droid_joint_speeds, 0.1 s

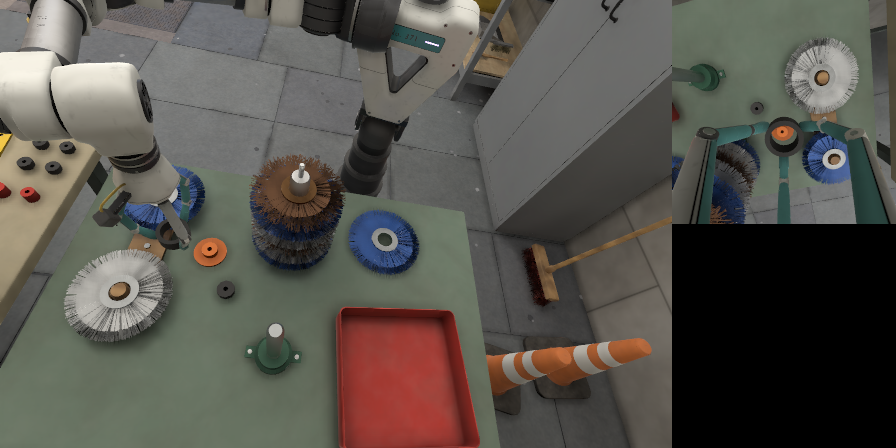R joints 108 65 -97 95 -84 94 -26, 526 -336 204, -1 1 -100, -57 -82 0, 49, tips 0 -31 199, 27 16 199, -26 15 200. Torso joints 288. Base. Camera 785 -73 782, -54 3 -84, -22 96 17

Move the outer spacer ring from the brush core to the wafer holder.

[-0.21, -0.13, -0.20, -0.72, -0.03, -0.35, -0.60, 0.81, 0.000, 0.000, 0.000, 0.000, 0.000, 0.000, 0.000, 0.000, 0.000, 0.004, 0.000, 0.000, 0.00]
